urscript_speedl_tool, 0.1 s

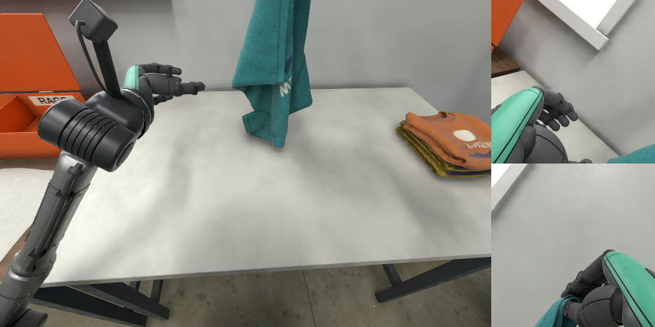R 83 -68 454, -22 45 87, 3 -89 46, 0, tips 16 39 125, 21 53 126, 4 49 126, -13 47 121, -27 49 110. L -109 186 377, 63 29 72, 75 0 -66, 53, tips 15 -13 124, 21 -80 125, 4 -81 125, -13 -81 122, -28 -83 109. Base. Head -4 36. Camera 422, 1 74 67, 100 -1 0

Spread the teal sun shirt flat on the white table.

speedl(in_tool([0.023, 0.016, 0.012, -0.14, -0.41, 0.06]), a=5) # right
rq_move(255) # right
set_thumb([0.000, 0.000, 0.000]) # right
set_index([0.000, 0.000, 0.000]) # right
set_middle([0.000, 0.000, 0.000]) # right
set_ring([0.000, 0.000, 0.000]) # right
set_little([0.000, 0.000, 0.000]) # right
speedl(in_tool([-0.009, 0.011, -0.009, 0.14, 0.05, -0.06]), a=5) # left
rq_move(115) # left
set_thumb([0.000, 0.000, 0.000]) # left
set_index([0.000, 0.000, 0.000]) # left
set_middle([0.000, 0.000, 0.000]) # left
set_ring([0.000, 0.000, 0.000]) # left
set_little([0.000, 0.000, 0.000]) # left
set_base([0.000, 0.000, 0.00])
set_head([0.00, 0.00])
